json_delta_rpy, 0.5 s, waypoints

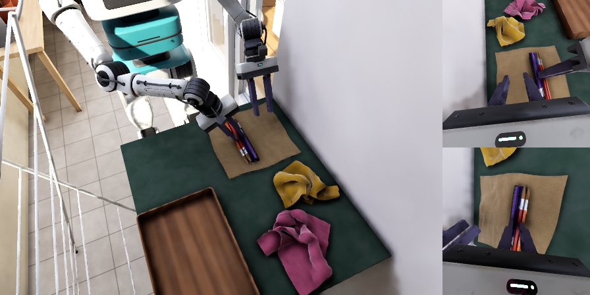R 527 175 35, 9 45 -89, 0 -89 -45, 18. L 510 279 98, 58 -5 -82, -2 -100 5, 40. Base. Camera 1050 -75 784, -54 19 -82, 38 92 -3

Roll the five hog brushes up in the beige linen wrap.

{"right": {"position": {"x": -0.3, "y": -8.8, "z": 19.4}, "grip": 0.19}, "base": {"forward": -0.4, "left": 0.0, "turn_left": 0.0}}
